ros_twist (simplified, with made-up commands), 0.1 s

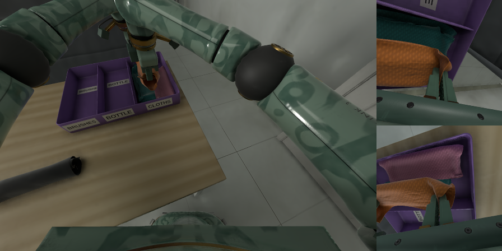R 615 138 115, 19 16 -97, -91 -33 -24, 4. L 780 198 113, 37 -3 -93, 87 37 34, 4. Base. Head 0 57. Camera 220 0 401, 54 0 -84, 0 -100 0

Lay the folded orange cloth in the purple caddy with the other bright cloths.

right_twist: {linear: {x: 0.000, y: 0.000, z: 0.000}, angular: {x: 0.00, y: 0.00, z: 0.00}}
right_gripper: {position: 0.006}
left_twist: {linear: {x: -0.006, y: -0.004, z: -0.001}, angular: {x: 0.00, y: 0.00, z: 0.00}}
left_gripper: {position: 0.000}
cmd_vel: {linear: {x: 0.000, y: 0.000}, angular: {z: 0.00}}
head: {pan: 0.00, tilt: 0.00}
